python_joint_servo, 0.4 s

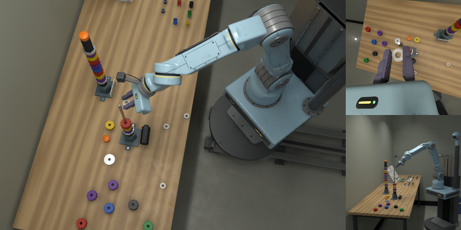R joints 9 13 -10 104 -18 19 -165, 602 -186 1102, 67 -32 -67, -43 -90 -1, 22. Torso joints 445. Base. Camera 760 268 2211, -21 -27 -94, -80 60 1
arm.servo_j([0.149, 0.222, -0.174, 1.822, -0.313, 0.327, -2.883])
arm.gripper.move(0.022)
torso.move(0.445)
base.move(0.000, 0.000, 0.000)

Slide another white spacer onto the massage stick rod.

arm.servo_j([0.242, 0.251, -0.073, 1.778, -0.374, 0.345, -2.844])
arm.gripper.move(0.012)
torso.move(0.444)
